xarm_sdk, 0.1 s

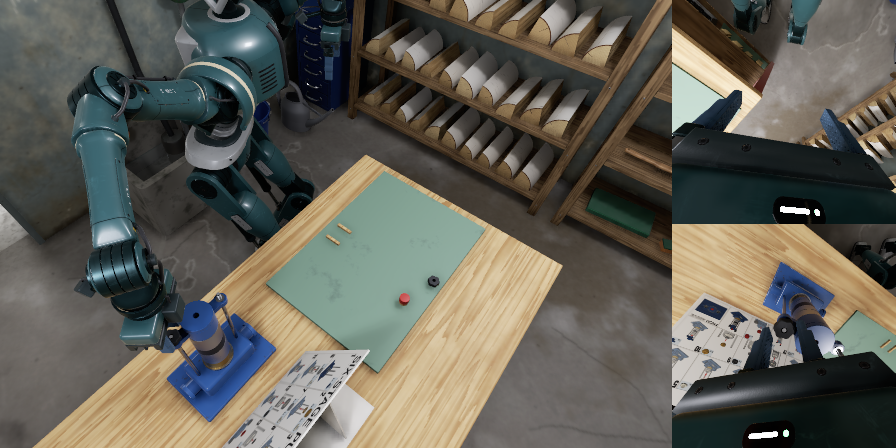R 140 -742 268, 0 0 -100, -21 98 0, 35. L 272 98 273, 0 0 -100, 0 100 0, 110. Base. Camera 443 -971 937, -8 60 -79, 99 16 2
right.set_servo_cartesian([140.2, -742.5, 268.3, -179.8, 0.2, -168.0])
right.set_gripper_position(268)
left.set_servo_cartesian([271.6, 97.5, 272.7, -180.0, -0.1, -180.0])
left.set_gripper_position(850)
base.move(0.0, 0.0, 0.0)

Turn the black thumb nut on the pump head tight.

right.set_servo_cartesian([140.1, -742.5, 266.3, -179.9, 0.1, -141.5])
left.set_servo_cartesian([271.3, 97.6, 272.7, -180.0, 0.0, -180.0])
base.move(0.1, 0.1, 0.0)
